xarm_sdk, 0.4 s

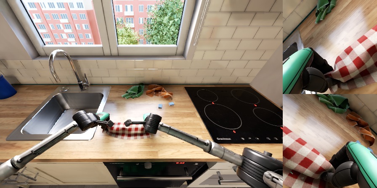R 442 -30 169, 1 0 -100, 100 0 1, 1, tips 15 34 126, 21 49 125, 4 49 127, -13 47 122, -28 49 109. L 448 201 168, -1 0 -100, -99 14 1, 0, tips 15 -36 125, 20 -52 126, 2 -50 126, -13 -48 121, -27 -49 109. Base. Head 0 39. Camera 90 0 712, 77 0 -64, 0 -100 0
right.set_servo_cartesian([441.8, -29.9, 169.0, 179.6, -0.2, 89.8])
right.set_gripper_position(7)
right.move_thumb(15.1, 33.7, 125.5)
right.move_index(21.0, 49.4, 125.3)
right.move_middle(3.7, 49.4, 127.1)
right.move_ring(-12.7, 47.2, 122.0)
right.move_little(-28.0, 48.7, 108.9)
left.set_servo_cartesian([448.4, 200.8, 167.6, 179.6, 0.1, -98.0])
left.set_gripper_position(3)
left.move_thumb(14.6, -35.8, 125.3)
left.move_index(19.5, -51.8, 125.9)
left.move_middle(2.1, -50.4, 126.4)
left.move_ring(-12.9, -47.5, 121.2)
left.move_little(-27.1, -48.7, 109.3)
base.move(0.0, 0.0, 0.0)
head.move(0.0, 38.9)

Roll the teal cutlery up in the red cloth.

right.set_servo_cartesian([441.8, -28.8, 172.3, 179.7, -0.1, 89.8])
right.set_gripper_position(0)
right.move_thumb(17.1, 58.6, 116.6)
right.move_index(19.6, 36.9, 120.6)
right.move_middle(4.7, 40.7, 122.7)
right.move_ring(-12.7, 47.1, 122.0)
left.set_servo_cartesian([448.4, 200.3, 172.0, 179.6, 0.1, -98.0])
left.set_gripper_position(0)
left.move_thumb(17.3, -60.7, 115.7)
left.move_index(19.5, -38.0, 120.1)
left.move_middle(4.1, -41.7, 121.8)
left.move_ring(-12.9, -47.4, 121.2)
left.move_little(-27.0, -48.6, 109.4)
head.move(0.2, 39.0)
